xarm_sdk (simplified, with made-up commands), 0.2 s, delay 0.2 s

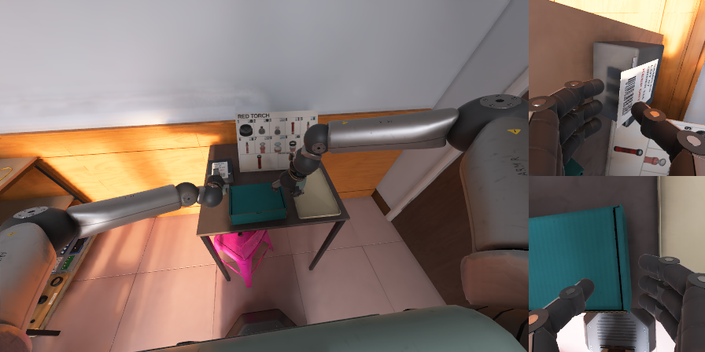R 564 -142 935, 31 13 -94, 1 -99 -13, 45, tips 0 -32 145, 23 30 147, 0 30 147, -23 29 147. L 693 134 886, 82 4 -57, 57 3 82, 29, tips 0 24 145, 23 -22 147, 0 -22 146, -23 -22 147. Base. Camera 135 -9 1487, 68 -8 -73, -12 -99 0
right.set_servo_cartesian([564.3, -141.7, 935.4, -172.2, -18.0, -1.8])
right.set_gripper_position(302)
right.move_thumb(0.0, -32.4, 144.8)
right.move_index(23.0, 30.2, 146.7)
right.move_middle(0.0, 30.1, 146.7)
right.move_ring(-23.0, 29.5, 146.5)
left.set_servo_cartesian([693.1, 134.4, 886.5, 125.0, 0.0, 93.1])
left.set_gripper_position(192)
left.move_thumb(0.0, 24.0, 145.3)
left.move_index(23.0, -21.5, 146.9)
left.move_middle(0.0, -22.2, 146.4)
left.move_ring(-23.0, -22.5, 146.6)
base.move(0.0, 0.0, 0.0)

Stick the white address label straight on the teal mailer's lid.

right.set_servo_cartesian([564.8, -141.9, 935.0, -172.2, -18.0, -1.8])
right.set_gripper_position(299)
right.move_thumb(0.0, -32.6, 145.0)
right.move_index(23.0, 30.5, 146.7)
right.move_middle(0.0, 30.3, 146.7)
right.move_ring(-23.0, 29.2, 146.5)
left.set_servo_cartesian([719.0, 134.3, 879.8, 125.1, 0.0, 93.1])
left.set_gripper_position(194)
left.move_thumb(0.0, 23.9, 145.4)
left.move_index(23.0, -20.7, 146.8)
left.move_middle(0.0, -21.4, 146.3)
left.move_ring(-23.0, -22.1, 146.5)
base.move(0.0, -0.1, 0.0)
